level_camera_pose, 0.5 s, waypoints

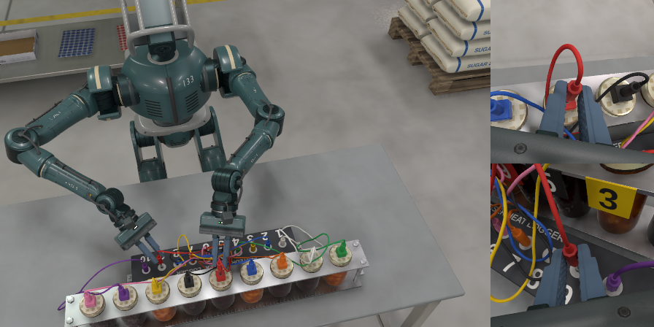R -260 1132 617, 61 61 -51, -64 0 -77, 14. L -71 1014 538, -9 71 -70, -99 0 12, 14. Base. Camera 2050, 0 76 65, 100 1 0
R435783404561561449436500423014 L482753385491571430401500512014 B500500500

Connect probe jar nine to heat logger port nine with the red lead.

R435786404561561449436500423000 L482757384491571430401500512000
